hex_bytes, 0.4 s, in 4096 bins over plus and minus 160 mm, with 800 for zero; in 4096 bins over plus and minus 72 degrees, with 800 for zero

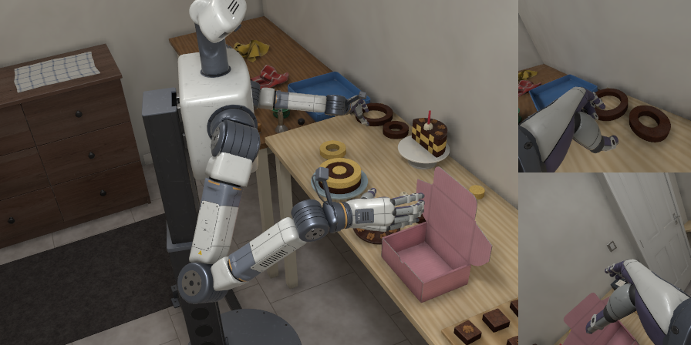R 239 858 1060, 61 28 74, 79 -20 -57, 96, tips 15 -12 123, 21 106 124, 4 106 125, -13 107 122, -28 104 102. L 313 1193 1971, 55 82 13, -12 23 -96, 39, tips 15 -9 124, 15 -84 125, 6 -44 74, -10 -40 66, -21 -39 60. Base. Camera 1271, -5 59 81, 100 9 0

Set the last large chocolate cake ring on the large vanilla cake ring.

8008008008008008000008008008008008008008008008008008008008008008007DF5BA9A381A803813961800800800800800800800800800800800800800800800800800800
